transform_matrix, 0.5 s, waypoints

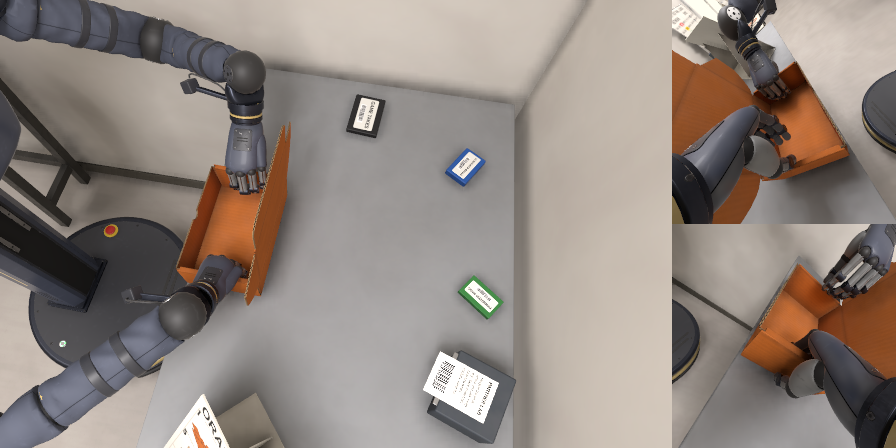R 499 -63 820, 0 2 -100, 3 100 2, 5, tips 16 38 123, 21 57 125, 4 58 125, -13 60 121, -27 60 110. L 507 148 904, -1 3 -100, -11 99 3, 24, tips 15 -27 125, 21 -66 125, 4 -66 125, -13 -67 122, -27 -69 109. Base. Camera 762 -294 1732, -5 41 -91, 98 18 2
right matrix: -1.000 0.031 -0.005 0.499 0.031 0.999 0.016 -0.063 0.005 0.016 -1.000 0.820; gripper: 0.005; thumb: 0.016 0.038 0.123; index: 0.021 0.057 0.125; middle: 0.004 0.058 0.125; ring: -0.013 0.060 0.121; little: -0.027 0.060 0.110
left matrix: -0.994 -0.106 -0.011 0.507 -0.106 0.994 0.029 0.148 0.008 0.030 -1.000 0.904; gripper: 0.024; thumb: 0.015 -0.027 0.125; index: 0.021 -0.066 0.125; middle: 0.004 -0.066 0.125; ring: -0.013 -0.067 0.122; little: -0.027 -0.069 0.109
base: 0.000 0.000 0.000

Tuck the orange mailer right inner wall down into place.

right matrix: -0.999 0.032 -0.004 0.499 0.032 0.999 0.016 -0.063 0.005 0.016 -1.000 0.819; gripper: 0.009; thumb: 0.016 0.035 0.123; index: 0.021 0.059 0.125; middle: 0.004 0.060 0.125; ring: -0.013 0.063 0.121; little: -0.027 0.063 0.110
left matrix: -0.994 -0.107 -0.010 0.507 -0.107 0.994 0.030 0.150 0.007 0.031 -1.000 0.893; thumb: 0.015 -0.027 0.124; index: 0.021 -0.065 0.126; ring: -0.013 -0.066 0.122; little: -0.027 -0.068 0.109
